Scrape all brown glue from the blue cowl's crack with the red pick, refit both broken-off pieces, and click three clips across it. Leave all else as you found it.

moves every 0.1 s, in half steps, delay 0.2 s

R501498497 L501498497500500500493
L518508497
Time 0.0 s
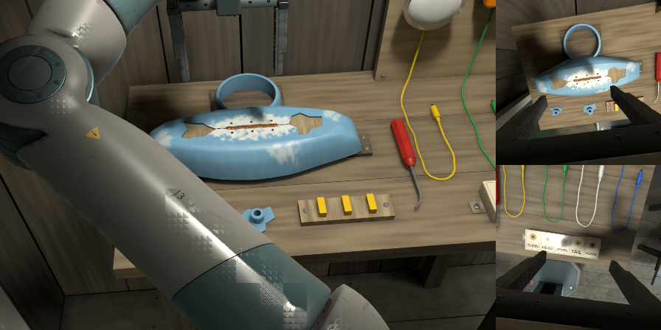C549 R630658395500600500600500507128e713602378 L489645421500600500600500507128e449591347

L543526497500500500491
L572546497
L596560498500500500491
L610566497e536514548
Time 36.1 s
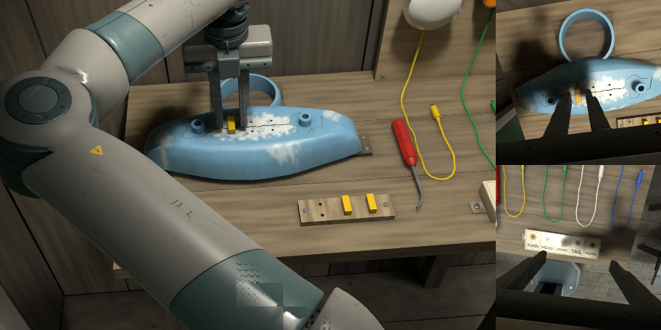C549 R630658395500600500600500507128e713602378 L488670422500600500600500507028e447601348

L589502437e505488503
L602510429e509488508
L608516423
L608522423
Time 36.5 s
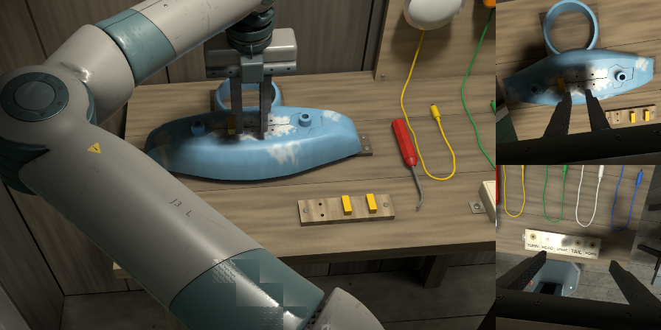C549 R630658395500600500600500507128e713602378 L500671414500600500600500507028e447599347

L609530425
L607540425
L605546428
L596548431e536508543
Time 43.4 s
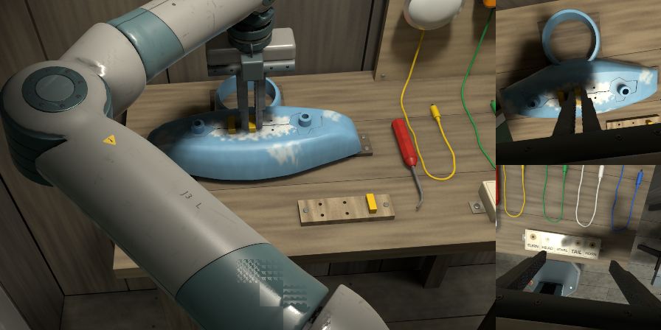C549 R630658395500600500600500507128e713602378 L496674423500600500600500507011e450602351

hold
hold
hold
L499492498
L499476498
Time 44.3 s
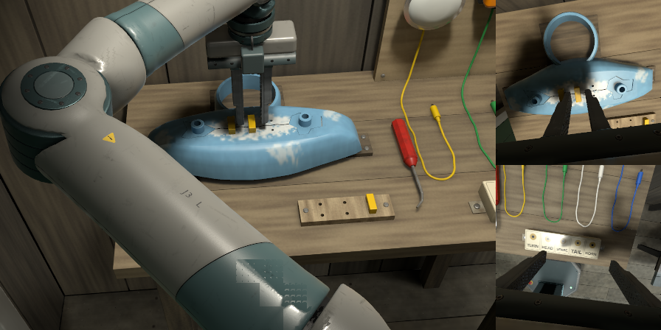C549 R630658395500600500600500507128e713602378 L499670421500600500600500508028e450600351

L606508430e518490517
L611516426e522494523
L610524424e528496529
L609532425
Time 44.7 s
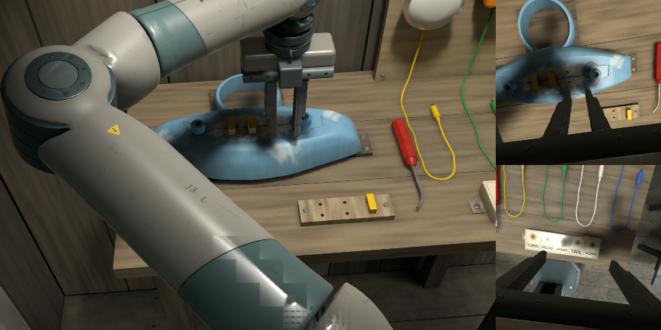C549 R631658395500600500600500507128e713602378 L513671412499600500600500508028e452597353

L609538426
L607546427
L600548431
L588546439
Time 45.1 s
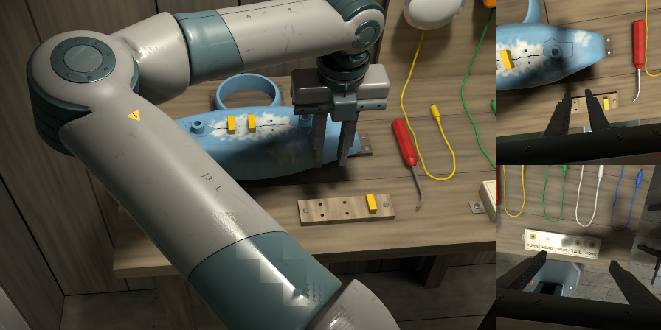C549 R631658395500600500600500507128e713602378 L531677400499600500600501508028e458597359

L567534452
L539520471
hold
hold
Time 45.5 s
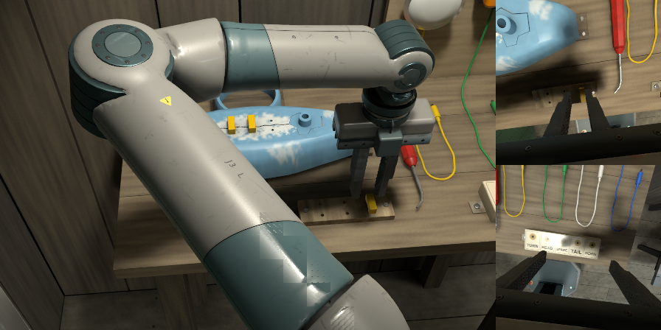C549 R631658395500600500600500507128e713602378 L543683392499600500600501508028e464599365

hold
hold
L499510498e503502503
L499522498
L499528498
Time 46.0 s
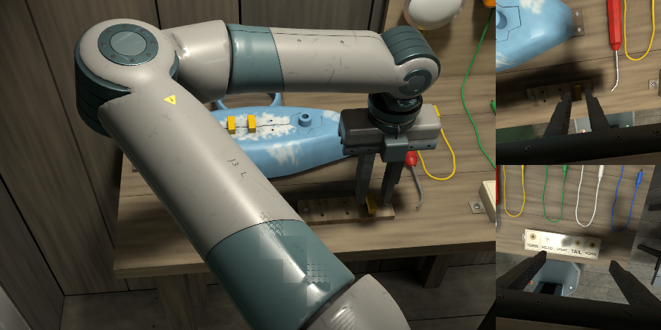C549 R631658395500600500600500507128e713602378 L543685392500600500600500508028e464600366

L502526499
hold
hold
L499500498
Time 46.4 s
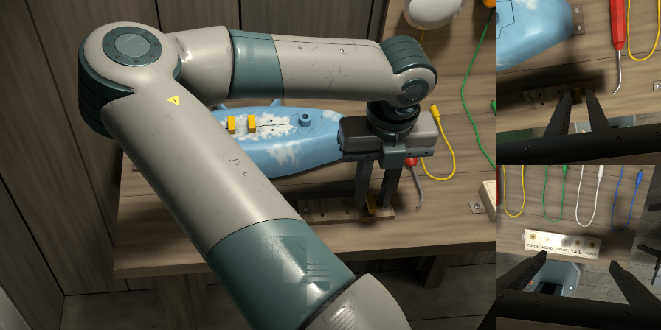C549 R631658395500600500600500507128e713602378 L544689392500600500600500508028e465601366

L499500498500500500472
hold
hold
hold
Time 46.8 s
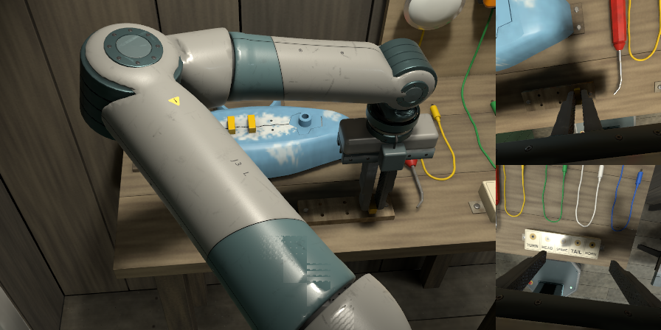C549 R631658395500600500600500507128e713602378 L544689392500600500600500508011e465602366

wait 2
L499484498
L496468501
L481452512
L463446528
L443440545
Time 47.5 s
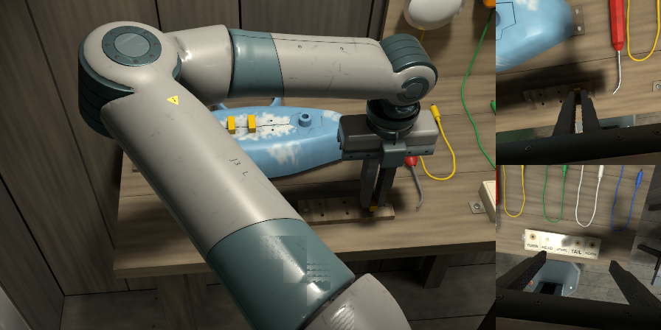C549 R631658395500600500600500507128e713602378 L543685392500600500600500507011e464600365

L427434556
L419436563
L414440568e471484467
L411454571e477490474
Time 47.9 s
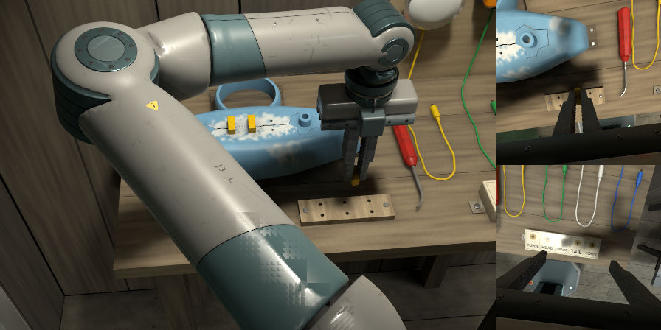C549 R631658395500600500600500507128e713602378 L533675401500600499600500507011e459597360

L406468575e478498477
L404482576e486508488
L404494576e490514495
L412504569e493516498
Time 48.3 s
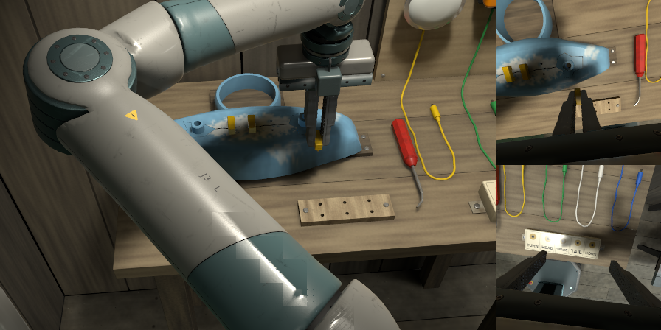C549 R631658395500600500600500507128e713602378 L516669414501600499600499508011e455596356

L426508558503500501500
L451506538
hold
hold
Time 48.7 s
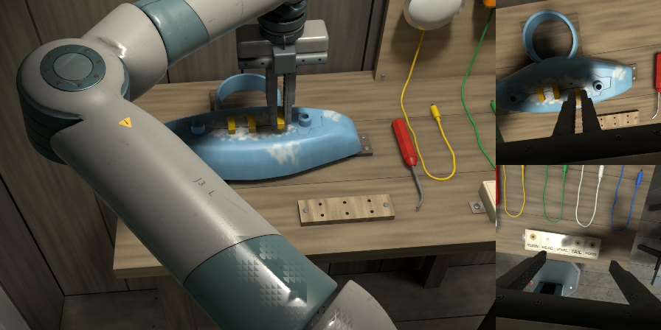C549 R630658395500600500600500507128e713602378 L505670423501600499600499508011e454598355

hold
hold
L501506497
L501512497
L501518497
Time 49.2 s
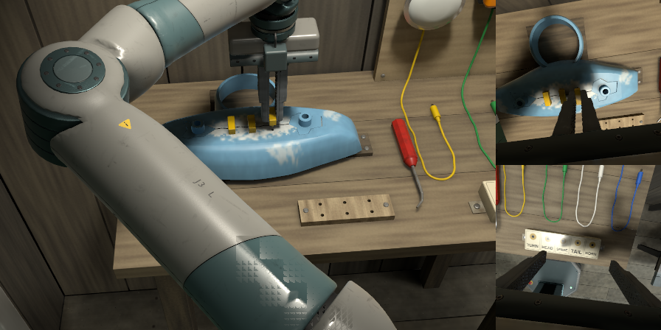C549 R631658395500600500600500507128e713602378 L504671424500600500600500507011e454599355

L499522498
L499528498
L501534497
L501532497
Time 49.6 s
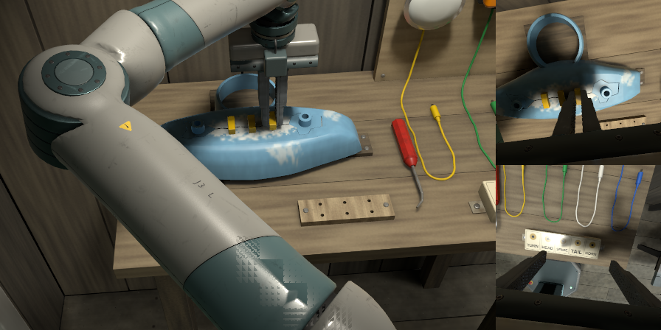C549 R631658395500600500600500507128e713602378 L504674424500600500600500508011e453600355

L501528497
L499512498
L499498498
L499494498
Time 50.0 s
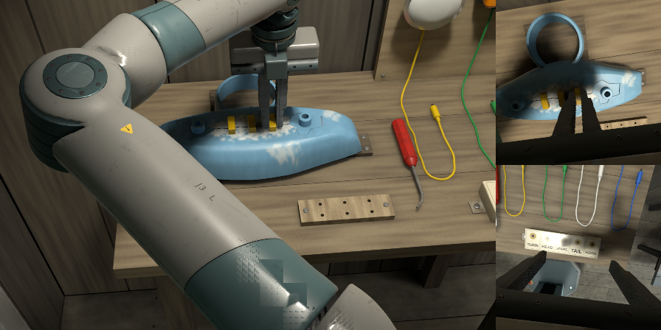C549 R631658395500600500600500507128e713602378 L504674424500600500600500508011e454601356

hold
hold
hold
hold
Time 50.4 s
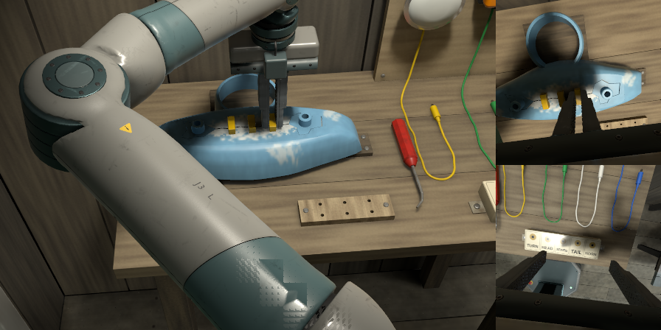C549 R631658395500600500600500507128e713602378 L504674424500600500600500508011e453601355

hold
L501494497500500500517
hold
hold
L501498497
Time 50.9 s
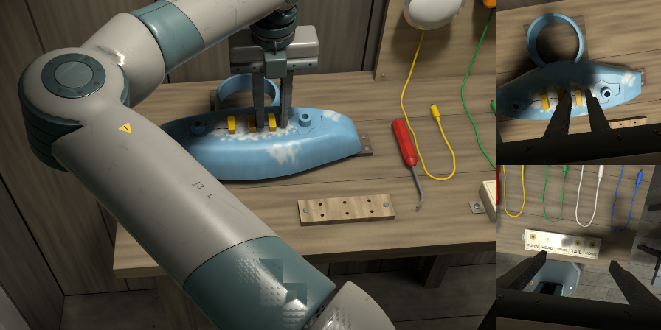C549 R631658395500600500600500507128e713602378 L504674424500600500600500508028e453601355

L501490497
L501474497e508486504
L496456489500500500522e500478494
L489442472e490474480
L481430453500500500540e479470465
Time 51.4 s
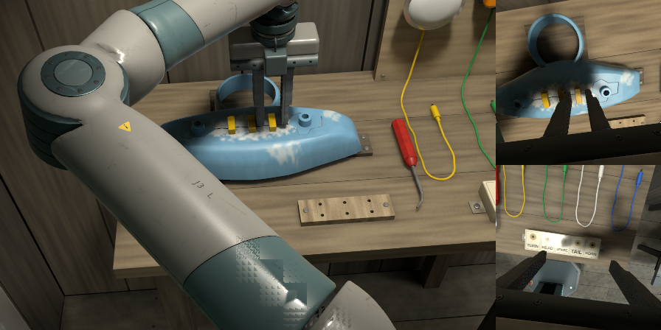C549 R630658395500600500600500507128e713602378 L504671423500600500600500508036e454599355

L477420438500500500529
L474410429500500500532
L473406425
L473410427500500500520
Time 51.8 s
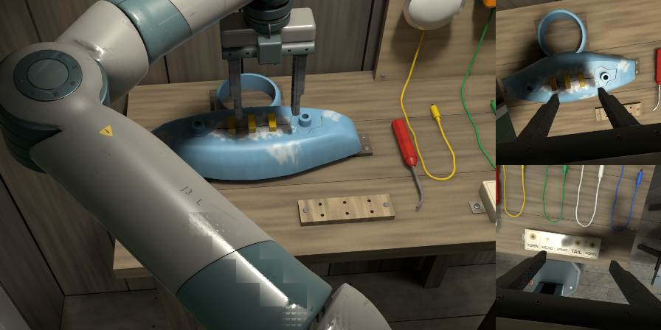C549 R630658395500600500600500507128e713602378 L500657414500600500600500508108e449594348

L475420432
L482440449
L490464468
hold
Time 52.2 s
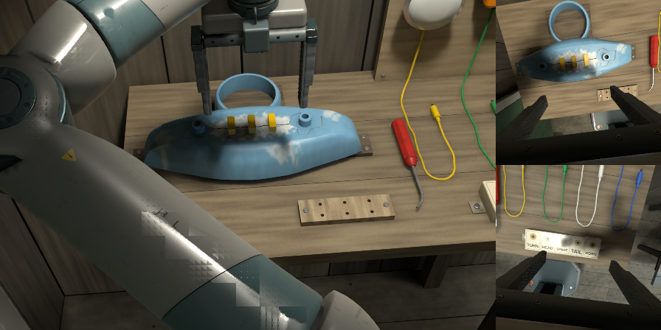C549 R630658395500600500600500507128e713602378 L497646405500600501600500508128e444590338

hold
hold
hold
hold
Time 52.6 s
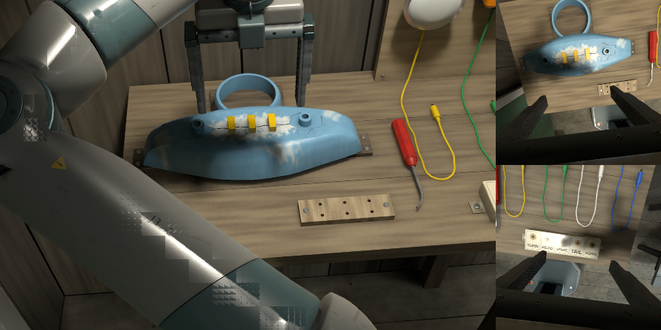C549 R630658395500600500600500507128e713602378 L496644403500600500600500508128e443590337

hold
hold
hold
hold
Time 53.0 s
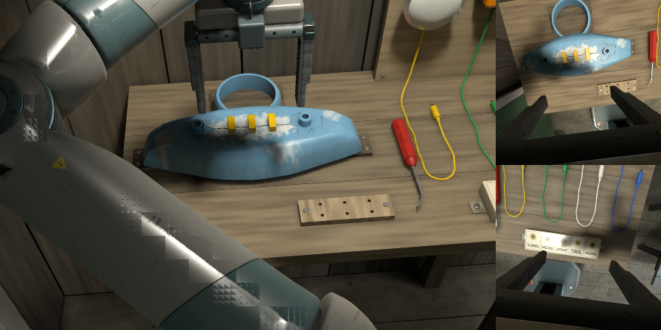C549 R630658395500600500600500507128e713602378 L496644403500600500600500508128e443590337

hold
hold
hold
hold
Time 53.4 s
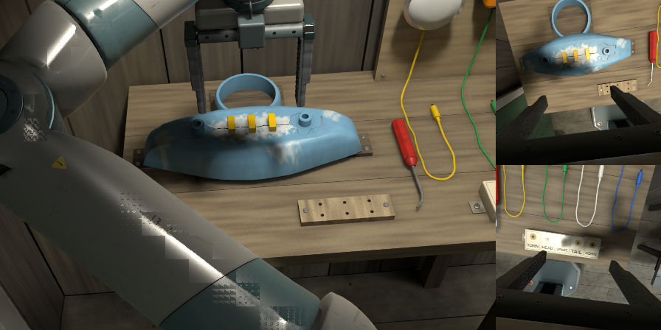C549 R630658395500600500600500507128e713602378 L496644403500600500600500508128e443590337

done
